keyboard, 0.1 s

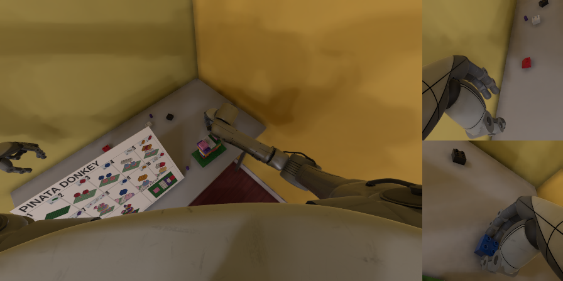R -1 690 487, 0 100 0, -50 0 87, 33, tips 15 26 134, 26 75 135, 7 76 135, -11 43 72. L -683 552 217, 0 100 0, -20 0 -98, 42, tips 14 -21 134, 26 -79 135, 7 -80 135, -11 -44 71. Base. Camera 712, 0 87 50, 100 0 0

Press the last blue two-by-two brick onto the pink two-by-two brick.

R> f1 x7 thumb -1 -6 0 index -1 5 0 middle 0 6 0
